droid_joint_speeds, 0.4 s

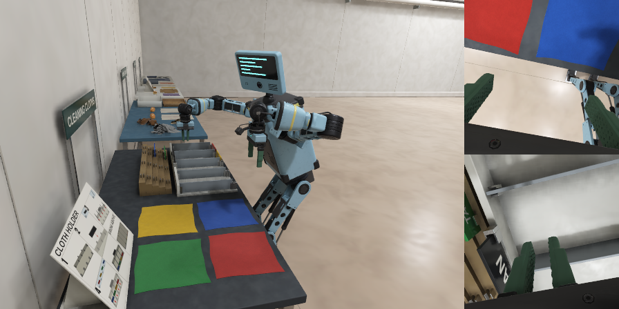R joints 120 46 -98 88 -85 88 -50, 553 -295 166, 0 0 -100, -100 -1 0, 18. L joints 46 110 -8 112 113 -99 18, 329 500 311, 0 0 -100, 0 -100 0, 110. Torso joints 446. Base. Camera 713 1577 743, -24 -91 -34, -97 24 4

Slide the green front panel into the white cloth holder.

[-0.01, -0.01, 0.00, -0.05, 0.00, -0.01, -0.04, 0.84, -0.12, 0.00, 0.11, -0.01, 0.00, 0.00, 0.02, 0.00, 0.000, 0.020, -0.015, 0.000]
